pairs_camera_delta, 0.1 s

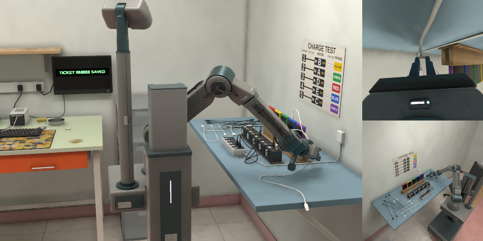R 558 154 1852, 64 35 68, -69 -12 71, 15. Base. Camera 670, 0 -97 -25

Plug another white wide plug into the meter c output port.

position x=-32 y=-16 z=-11 rotation rx=-10.0 ry=-4.2 rz=-6.1 grip=-15 | base forward=+0 left=+0 turn_left=+0.0
